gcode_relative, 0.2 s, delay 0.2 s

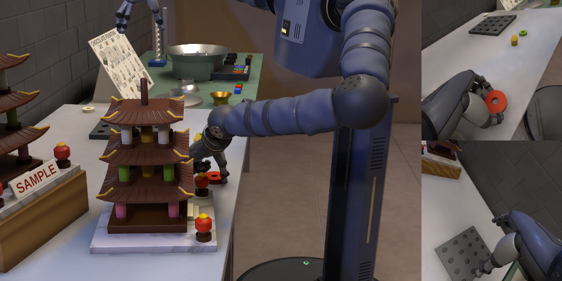R 438 -319 316, 0 0 -100, 100 5 0, 96, tips 15 -12 123, 21 106 124, 4 106 125, -13 107 122, -28 104 102. L 371 91 15, -31 -17 -93, -49 87 0, 32, tips 16 -13 124, 16 -76 125, 7 -43 72, -10 -40 64, -21 -39 58. Base. Camera 793 1238 540, -32 -89 -34, -94 34 0

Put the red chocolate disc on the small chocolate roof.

T2 G91 G1 X0.7 Y0.3 Z23.9 A0.0 B0.0 C0.3 S16.7
T2 M100 (middle) 0.0 0.0 -1.0
T2 M100 (ring) 0.0 0.1 -1.5
T2 M100 (little) -0.3 -0.1 -0.9
